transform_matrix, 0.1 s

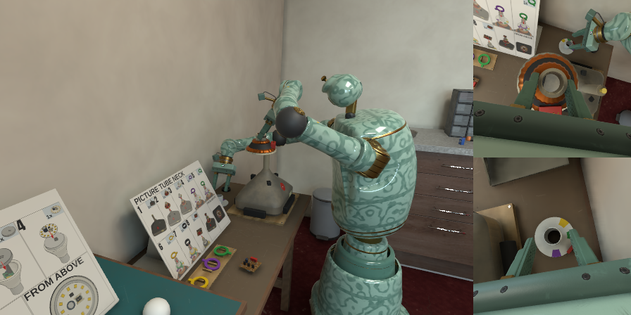R 673 -112 76, 14 50 -86, 96 -27 0, 54. L 472 33 380, 50 -12 -86, -22 -98 1, 41. Base. Camera 431 1243 665, 11 -95 -30, -99 -12 0
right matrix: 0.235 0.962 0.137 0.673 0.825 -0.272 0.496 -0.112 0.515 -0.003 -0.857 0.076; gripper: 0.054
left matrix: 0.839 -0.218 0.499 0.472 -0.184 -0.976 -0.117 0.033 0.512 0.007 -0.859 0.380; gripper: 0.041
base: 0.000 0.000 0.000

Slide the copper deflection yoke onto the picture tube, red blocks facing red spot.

right matrix: 0.235 0.962 0.137 0.673 0.825 -0.272 0.496 -0.113 0.514 -0.003 -0.858 0.075
left matrix: 0.814 -0.310 0.492 0.465 -0.264 -0.951 -0.163 -0.019 0.518 0.003 -0.855 0.392; gripper: 0.001
